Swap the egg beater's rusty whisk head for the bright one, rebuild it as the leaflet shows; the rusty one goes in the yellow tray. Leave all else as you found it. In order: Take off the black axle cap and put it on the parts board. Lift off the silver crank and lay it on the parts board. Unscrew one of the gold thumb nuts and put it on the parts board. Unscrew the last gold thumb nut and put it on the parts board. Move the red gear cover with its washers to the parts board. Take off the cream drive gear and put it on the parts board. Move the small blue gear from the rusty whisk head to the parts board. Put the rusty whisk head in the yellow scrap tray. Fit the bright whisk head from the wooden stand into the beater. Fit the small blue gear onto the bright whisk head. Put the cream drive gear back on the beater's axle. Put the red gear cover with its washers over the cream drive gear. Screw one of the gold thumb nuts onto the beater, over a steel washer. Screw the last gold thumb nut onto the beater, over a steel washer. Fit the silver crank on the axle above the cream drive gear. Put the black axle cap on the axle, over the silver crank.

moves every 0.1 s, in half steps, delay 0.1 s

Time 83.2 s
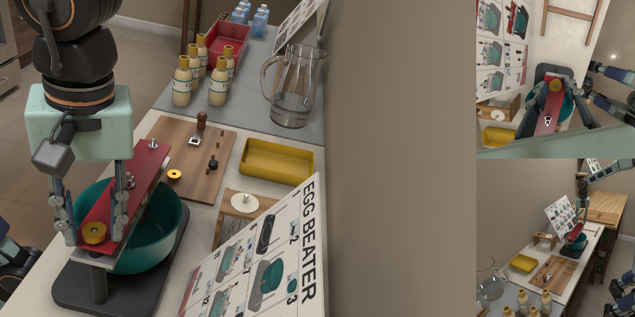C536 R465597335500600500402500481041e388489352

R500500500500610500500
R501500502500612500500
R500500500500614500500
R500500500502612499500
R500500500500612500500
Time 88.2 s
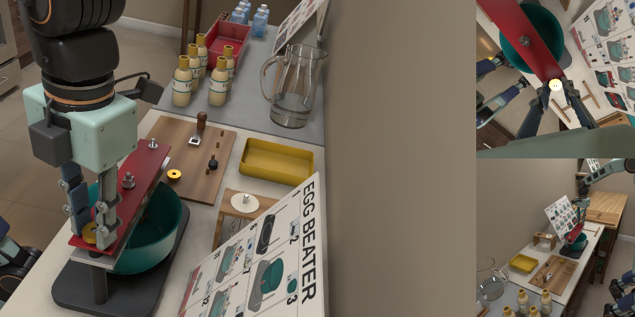C536 R465597334500600500592500462029e398488376

R500500503500388500500
R498500501500388500500
R498500501500388500500
R498500501500388500500
R498500501501386502500
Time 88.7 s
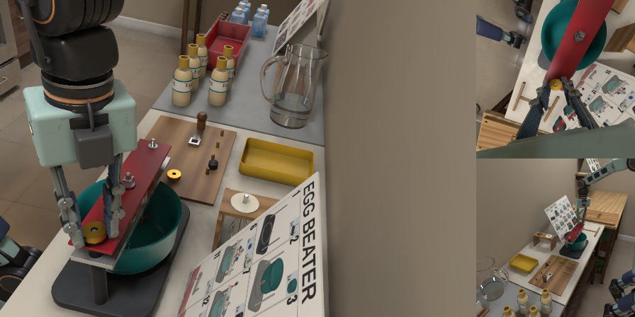C536 R465597335501600500579500561029e395487371

R498500501500388503500
R498500501498388501500
R497500500498386501500
R497500500498386501500
R497500500498388501500
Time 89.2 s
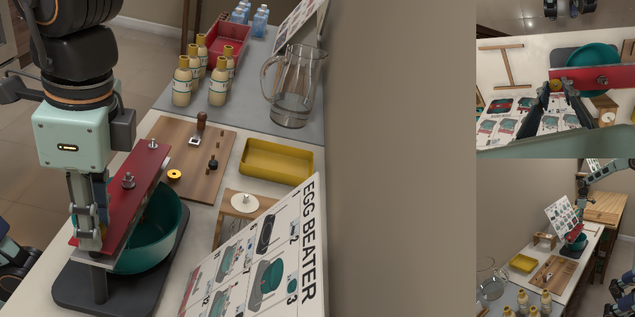C536 R466597335501600500486500599029e393487367

R497500500498390501500
R497500500498388501500
R497500500498386501500
R497500500498388501500
R499500498500390500500
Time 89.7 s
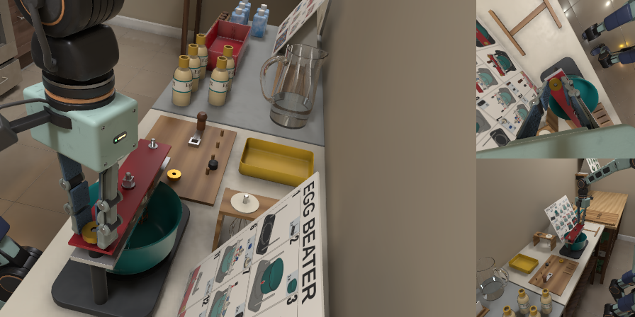C536 R465597335500600500408500538029e391487362

R499500498500386500500
R499500498500388500500
R499500498498388501500
R499500498498388501500
R499500498500404500500
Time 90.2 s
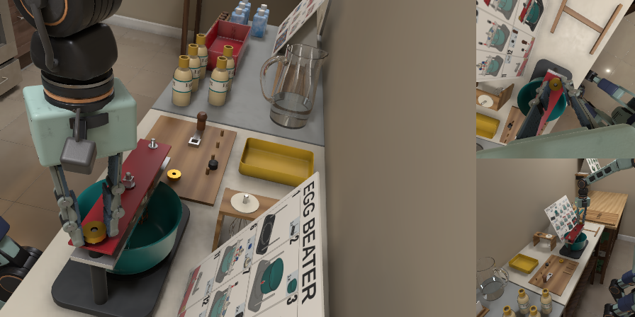C536 R465596335500600500421500439029e389488357

R499500498500434500500
R499502498498452501500
R499502498498458501500e496504485
R499504498498460501500e486514455
R499504498498462501500e480522428
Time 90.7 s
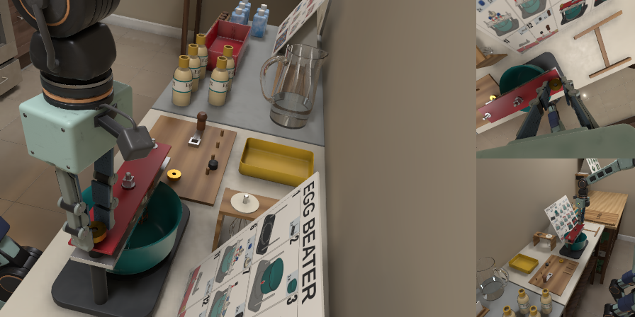C536 R465596335500600500467500406029e388488353

R499502498500478500500
Re494510477
hold
R499502498501500502500
hold
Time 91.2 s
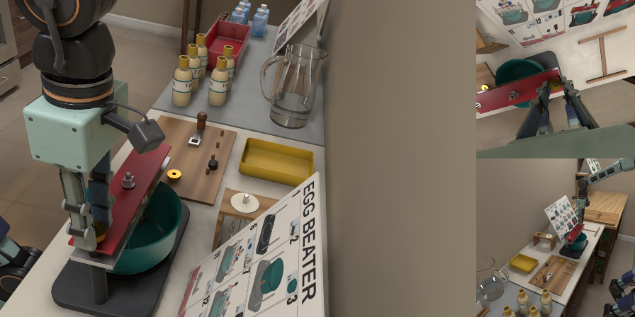C536 R465596335500600500480500402029e384492344

hold
R499502498500502500512
hold
hold
hold
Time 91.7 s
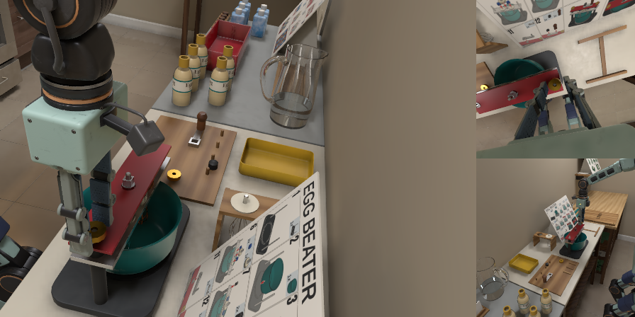C536 R465596335500600500480500402041e384492343

R501500502500508500500
R501500502500546500500
R500500500500588500500
R500500500500608500500
R500498500499612498500
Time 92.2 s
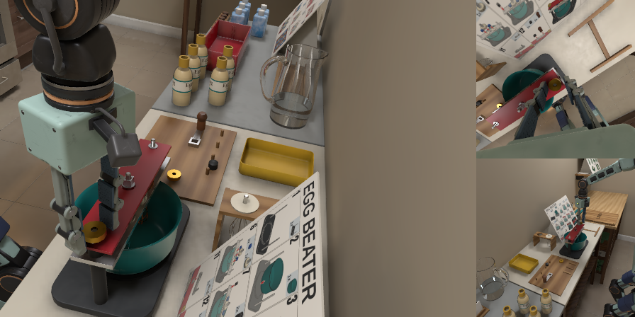C536 R465597335500600500432500427041e386490347

R501498502499612498500
R501498502500612500500
R500500500502612499500
R500500500502612499500
R500500500500612500500
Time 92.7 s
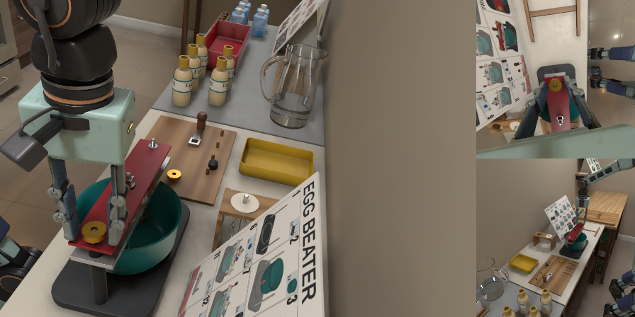C536 R465596335500600500402500522041e388489354

R500500500500612500500
R500500500500610500500
R500500500500612500500
R500500500500610500500
R500500500500612500500
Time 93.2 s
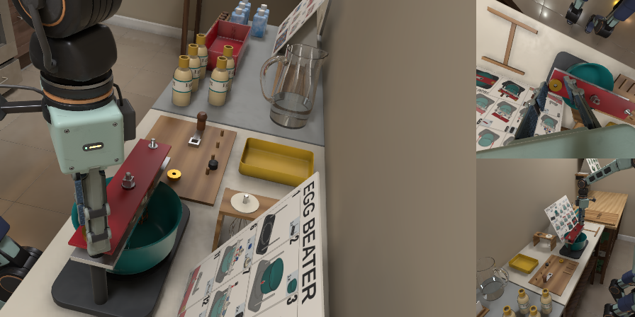C536 R465597335500600500470500595041e390488360

R500500500500612500500
R500500500500614500500
R500500500500612500500
R500500500500612500500
R500500500500612500500
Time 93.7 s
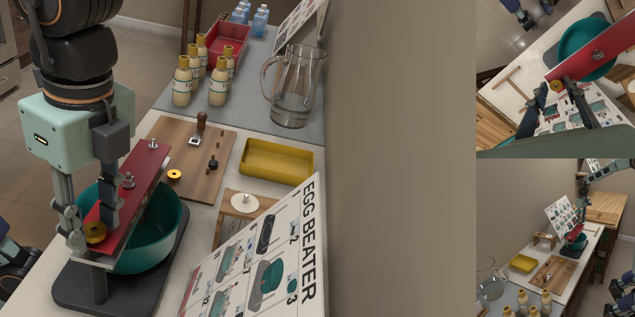C536 R465597335500600500559500580041e392487364

R500500500500614500500
R501500502499610498500
R501500502499612498500
R500500500502612499500
R499500498502614499500
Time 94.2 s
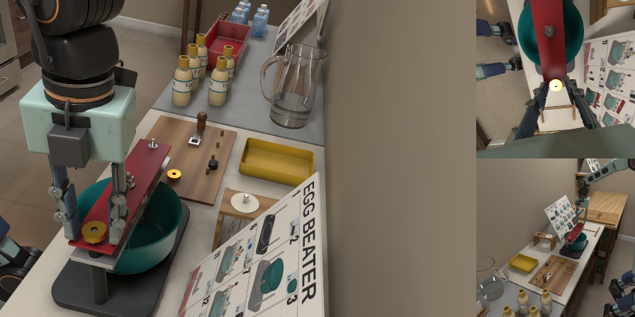C536 R465596335500600500599500488041e394487369

R500500500500610500500e506500511
R501500502500612500500
R500500500500612500500
R500500500500612500500
R500498500500612500500
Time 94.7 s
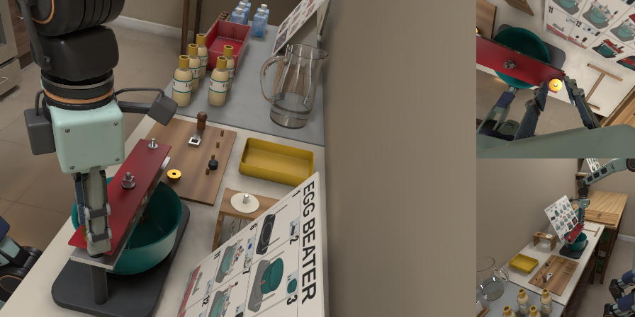C536 R465597335500600500530500405041e396488373

R500500500500608500500
R500500500500582500500
R500500500500554500500
R500500500500542500500
R498502501500540500500e513506528
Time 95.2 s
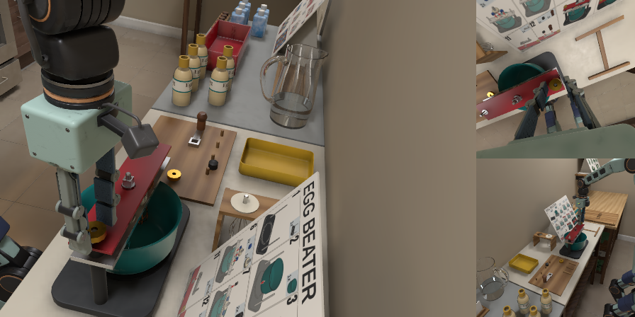C536 R465596335500600500465500406041e398488376

R498502501500540500500e531518560
R503498503500530500500e533520561
R504498502499514498500
hold
hold
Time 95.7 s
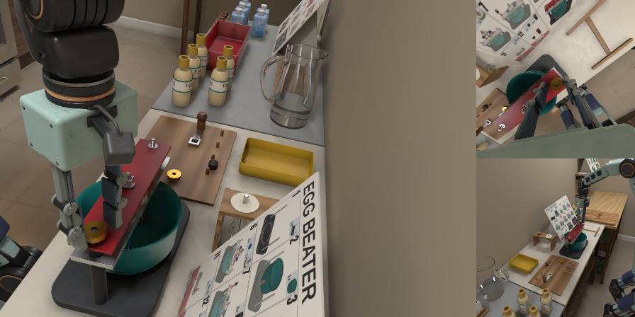C536 R465597335501600500442500419041e403491387

hold
R500500500500500500460
hold
hold
hold
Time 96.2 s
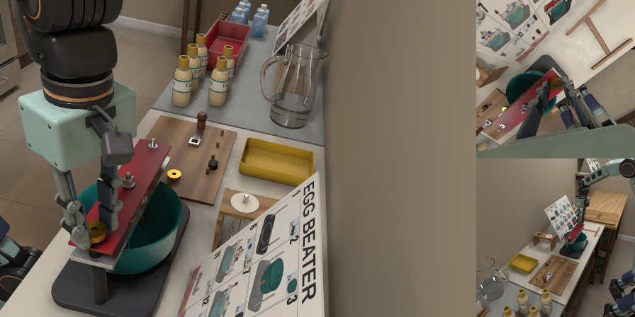C536 R465597335501600500442500419028e403491386

hold
hold
R501500502500474500500
R500500500500430500500
R500500500498398501500
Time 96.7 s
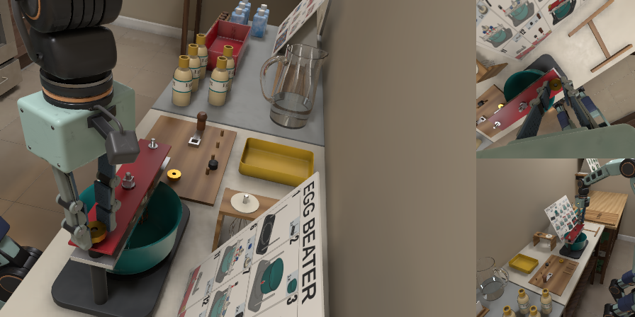C536 R465597335501600500454500411027e403491386

R500500500498388501500
R500500500498388501500
R500500500498388501500
R500500500498390501500
R500500500498388501500
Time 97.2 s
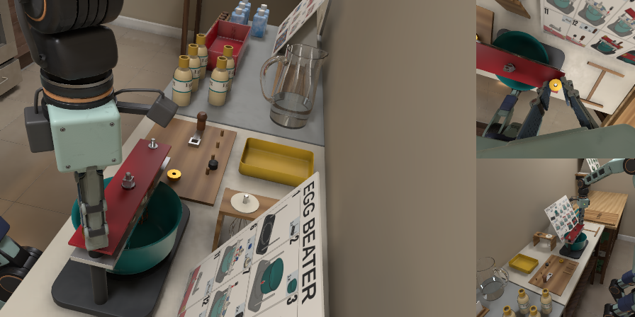C536 R465596335500600500553500415027e400489380

R500500500500388500500
R500500500500388500500
R498500501498386501500
R498500501500388500500
R498500501500388500500
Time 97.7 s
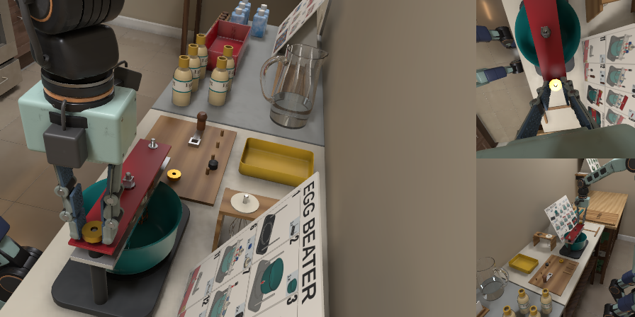C536 R465596335500600500599500514027e396488373

R500500500500390500500
R500500500500388500500
R498500501498388501500
R498500501498388501500
R498500501498388501500
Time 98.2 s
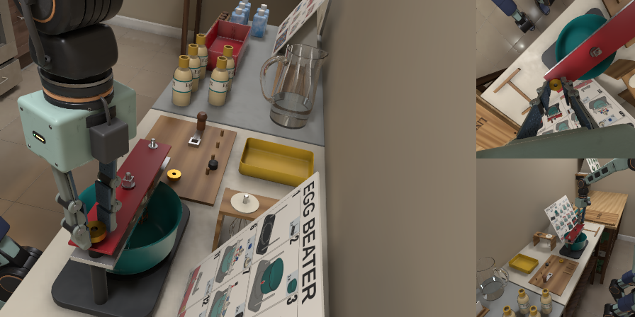C536 R465596335501600500547500588027e394487369

R500500500498388501500
R500500500498388501500
R500500500498388501500
R497500500498388501500
R497500500498388501500
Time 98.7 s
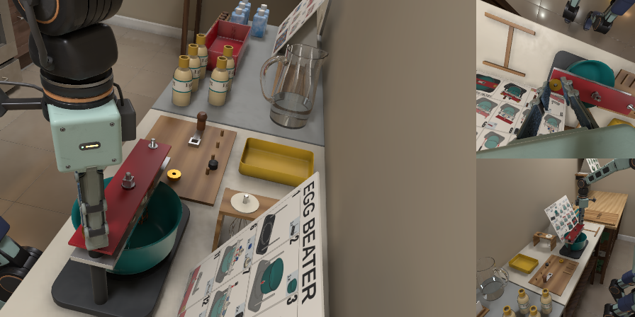C536 R465596335500600501439500579027e392487364

R497500500498388501500
R497500500498388501500
R499500498498386501500
R499500498498390501500
R499500498500390500500
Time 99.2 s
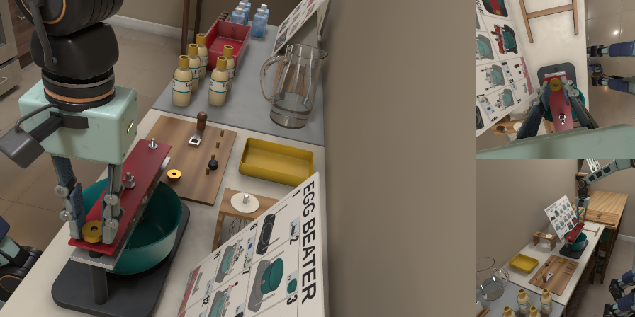C536 R465596335500600500401500487027e390488359

R499500498500386500500
R497500500500386500500
R499500498500404500500
R499502498500432500500
R499502498500454500500
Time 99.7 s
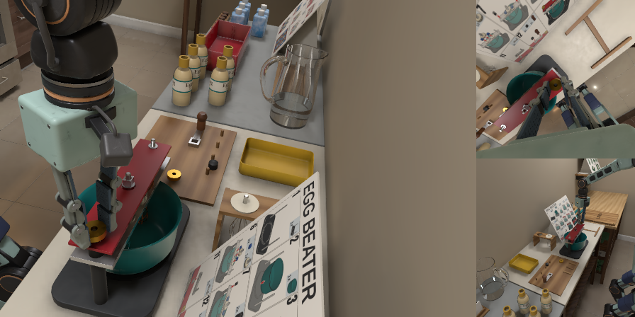C536 R465596335500600500449500414027e388488355

R497502500498460501500e494504487
R497504500498458501500e484512456
R497504500500462500500e477522428
R499502498500478500500e482518444
hold
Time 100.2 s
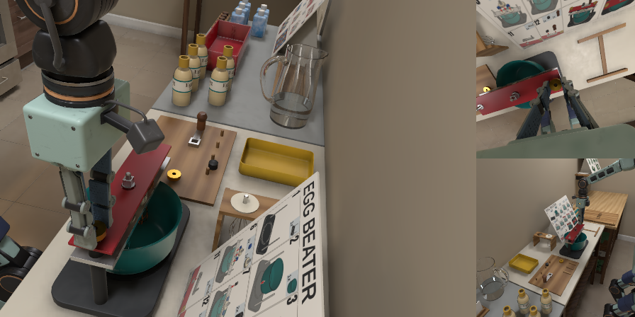C536 R465596335500600500480500402027e384491344

hold
R499502498500500500500
hold
hold
R499502498500500500514
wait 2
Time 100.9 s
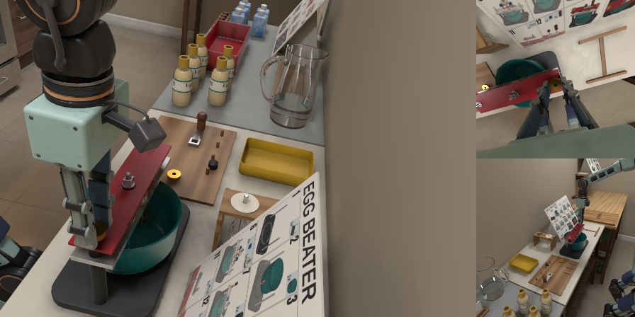C536 R465596335500600500481500402029e384492344

hold
R500500500500508500500
R500500500500548500500
R501500502500588500500
R501498502500608500500
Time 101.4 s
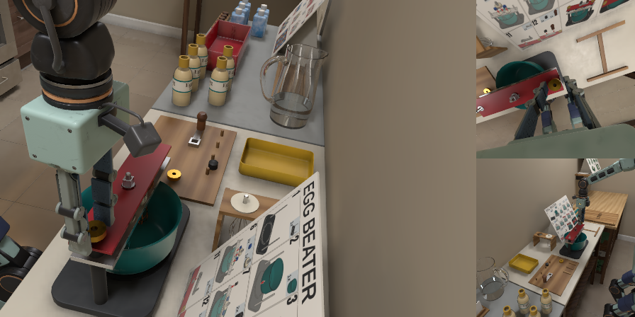C536 R465596335500600500458500409041e385491346

R500498500500614500500
R500500500500614500500
R501500502499612498500
R500500500499610498500
R500498500500612500500
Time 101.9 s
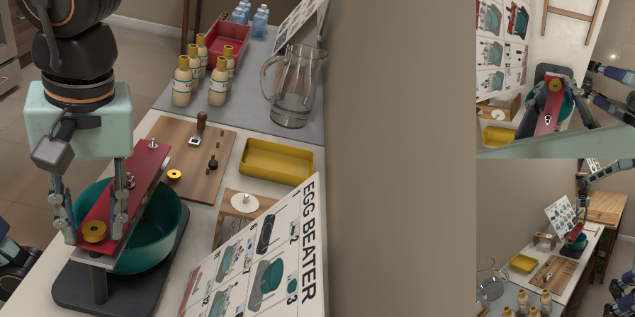C536 R465596335500600500402500481041e387489352

R500500500502612499500
R500500500500612500500
R498500501500612500500
R500500500500610500500
R500500500500610500500
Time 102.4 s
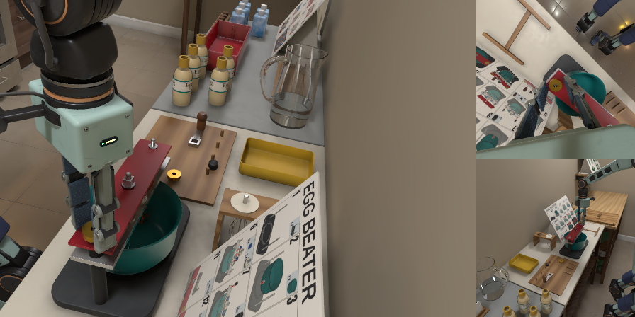C536 R465596335500600500442500582041e390488359

R500500500500612500500
R500500500499614498500
R500500500500610500500
R500500500500610500500
R501500502500612500500
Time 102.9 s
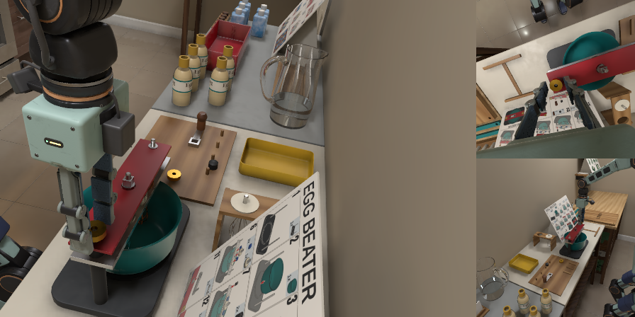C536 R465596335500600500542500591041e392487364

R500500500500612500500
R500500500502612499500
R500500500500612497500
R500498500499610498500e503498510
R501500502500612500500
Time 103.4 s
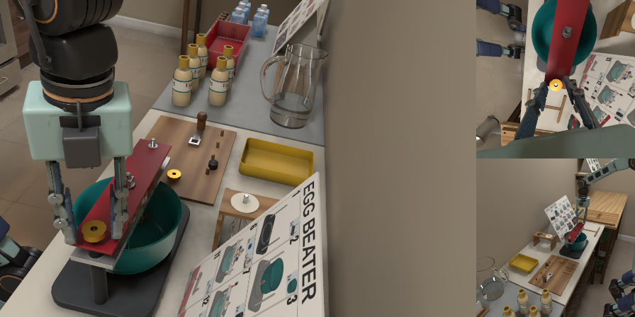C536 R465596335501600500600500509041e393487368

R500500500500612500500
R500500500500612500500
R500500500502612499500
R500500500502610499500
R500500500500612500500
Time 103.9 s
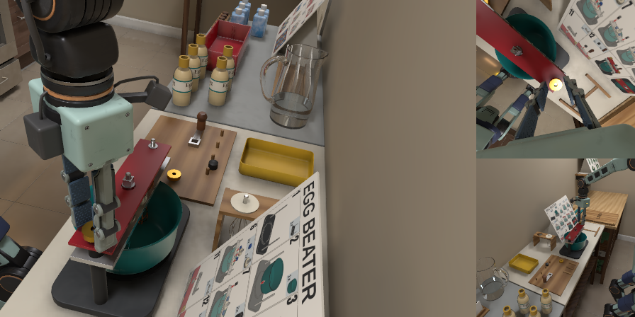C536 R465596335500600500558500419041e395487372

R500500503500612500500
R500500500500608500500
R500500500500582500500
R500500500500556500500
R500500500500542500500
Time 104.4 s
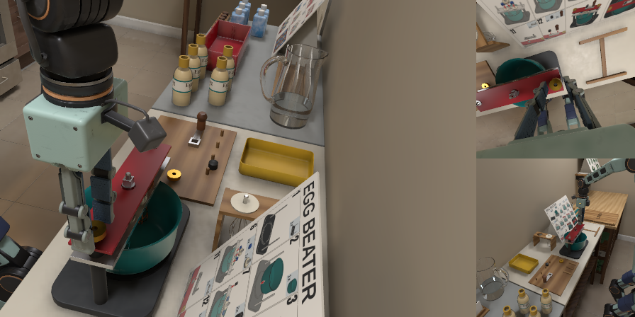C536 R465596335500600500472500404041e398488376

R498502501500540500500e516508528
R498502501500540500500e534520560
R503500503500530500500e535522562
R503496500
hold
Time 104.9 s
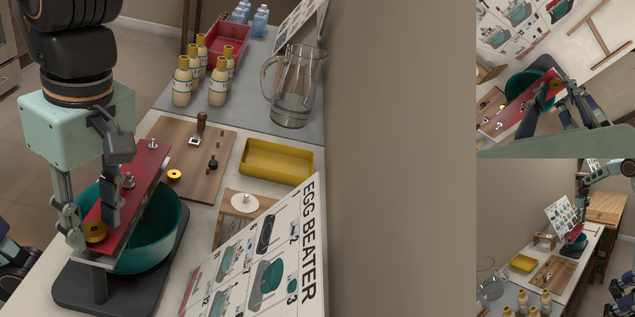C536 R465596335500600500443500418041e403491386

R499500498500500500500
hold
R500500500500500500460
hold
hold
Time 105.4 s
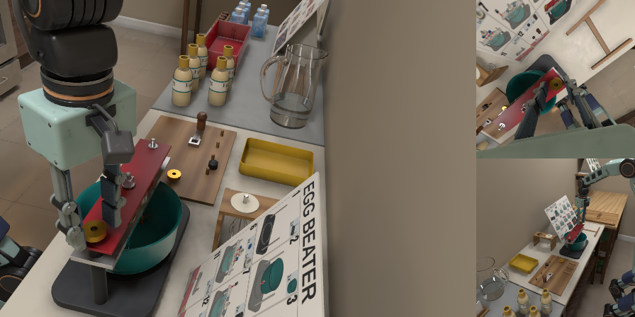C536 R465596335500600500442500418040e403491386

hold
hold
hold
R501500502500476500500
R501500502500430500500
